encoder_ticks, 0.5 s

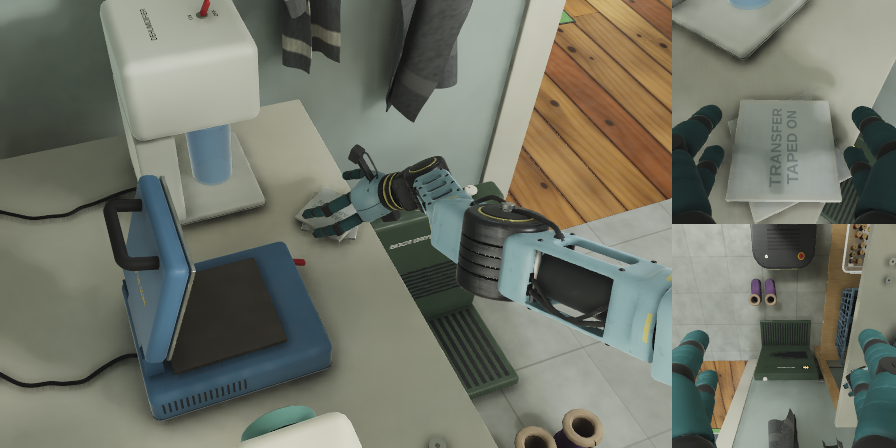R joints 114 11 -62 100 -58 115 -168, 285 3 483, 0 0 -100, 0 100 0, 112, tips 19 -66 131, 19 66 131, -19 66 131, -19 -66 131. L joints 67 23 -103 42 -150 45 5, 708 346 36, 63 43 -64, 56 -83 0, 100, tips 19 60 131, 19 -56 131, -19 -60 131, -19 60 130. Torso joints 812. Camera -97 702 927, 62 -28 -73, -37 -93 4
3343,2178,1345,3190,1388,3358,140,112,19,-66,131,19,66,131,-19,66,131,-19,-66,131,2814,2308,871,2522,342,2562,2110,100,19,60,131,19,-56,131,-19,-60,131,-19,60,130,812

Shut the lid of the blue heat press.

3343,2177,1345,3190,1388,3358,140,112,19,-66,131,19,66,131,-19,66,131,-19,-66,131,2846,2352,874,2605,347,2603,2105,104,19,60,131,19,-60,131,-19,-60,131,-19,61,131,812
